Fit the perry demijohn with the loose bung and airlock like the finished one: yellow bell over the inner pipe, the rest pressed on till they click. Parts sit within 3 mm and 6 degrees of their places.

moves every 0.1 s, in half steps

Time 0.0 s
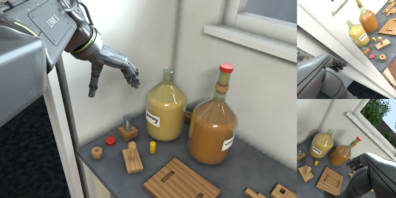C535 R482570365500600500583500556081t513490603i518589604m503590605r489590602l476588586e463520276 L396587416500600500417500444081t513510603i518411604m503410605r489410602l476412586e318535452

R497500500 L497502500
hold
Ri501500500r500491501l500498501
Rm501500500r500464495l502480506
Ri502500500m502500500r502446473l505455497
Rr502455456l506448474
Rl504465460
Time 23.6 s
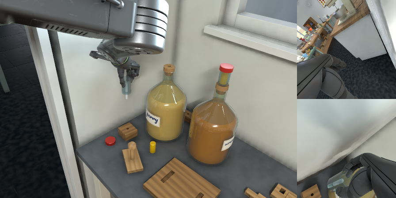C535 R484608439501600500544499590030t513517604i520559605m506559605r492534548l482534544e498532355 L358587431500600500469500405081t513510603i518411604m503410605r489410602l476412586e275535411

R524372503r499501499l500501499
R540376507
R557384511
R574394513
R590410517
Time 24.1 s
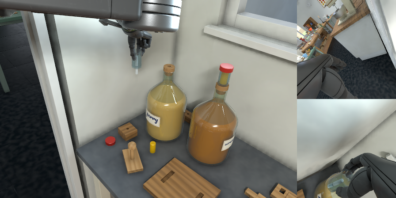C535 R496582441501600500544500590030t513517604i520559605m506559605r491535547l482535543e502520349 L358587431500600500469500405081t513510603i518411604m503410605r489410602l476412586e275535411

R604426519e505466494
R612440523e502472504
R614454523
R599474519
R573500512
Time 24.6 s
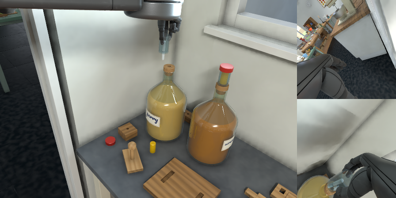C535 R519571446500600500544500590030t513517604i520559605m506559605r491535547l482535543e503515350 L358587431500600500469500405081t513510603i518411604m503410605r489410602l476412586e275535411

R543518506
R519524503
R506520500
R499514499
R497510497
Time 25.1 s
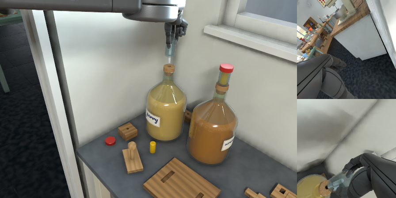C535 R523575447500600500544500590030t513517604i520559605m506559605r491535547l482535543e502517353 L358587431500600500469500405081t513510603i518411604m503410605r489410602l476412586e275535411

hold
hold
hold
R500508503
R503514506497500500500
R503516506
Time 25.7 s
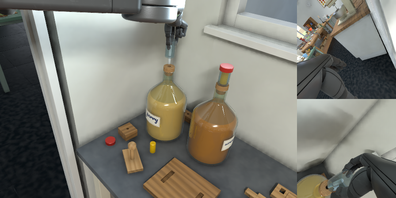C535 R523576447500600500544500590030t513517604i520559605m506559605r491535547l482535543e501518354 L358587431500600500469500405081t513510603i518411604m503410605r489410602l476412586e275535411

R501514501
R499510499
R497510497
R499512499
R499514499
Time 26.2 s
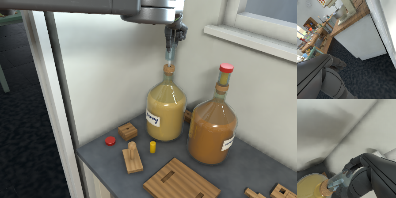C535 R524579447500600499544501590030t513517604i520559605m506559605r491535547l482535543e501519355 L358587431500600500469500405081t513510603i518411604m503410605r489410602l476412586e275535411

R499512499
hold
hold
hold
R499512499t501520495i499491498m499491497r500501500
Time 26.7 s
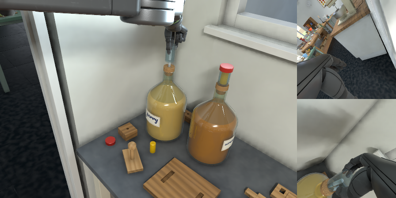C535 R524580447500600499544501590030t513517604i520559605m506559605r491535547l482535543e501519355 L358587431500600500469500405081t513510603i518411604m503410605r489410602l476412586e275535411

R499524499t503530490i498486497m499486495
R499532499t503534487i498484495m499484493
R499530499t504534487i498482495m500483493
R499526499
R499520499
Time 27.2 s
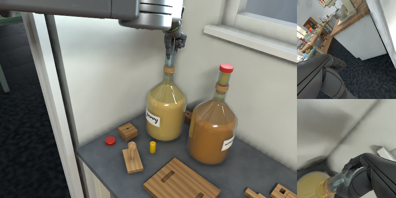C535 R524586447500600499544501590028t512518604i521559605m506558605r491536547l482535543e500522356 L358587431500600500469500405081t513510603i518411604m503410605r489410602l476412586e275535411

R499520499
R499526499
R499530499
R499534499
R500532500
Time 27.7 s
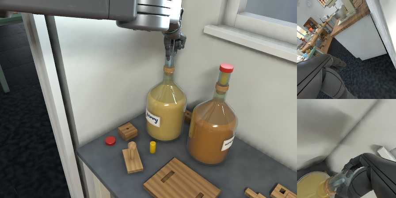C535 R524587447501600500544500590028t512518604i521558605m506558604r491536547l482535543e500522356 L358587430500600500469500405081t513510603i518411604m503410605r489410602l476412586e275535411

hold
hold
hold
R499520499t504531490i497486496m499486496r500501499
R499508499t503528491i497487496m499488496
R499500499t503526493i498488497m499489497e501488499
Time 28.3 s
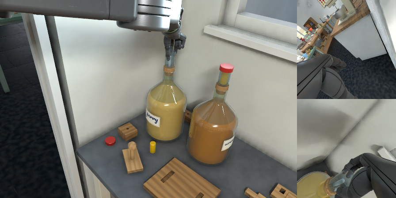C535 R524586447501600499544500590028t511517604i520558605m505557604r492536547l482535543e500522356 L358587430500600500469500405081t513510603i518411604m503410605r489410602l476412586e275536411

R500492500t503524493i498489497
R499492499t503523494m500490497
R499494499t503522494i498490498
Rm500491497
hold
Rt502521494
Rt501516497i499492498m500493498
R499498499t500505499i500497499m500498499
Rt500499500i500501500m500501500
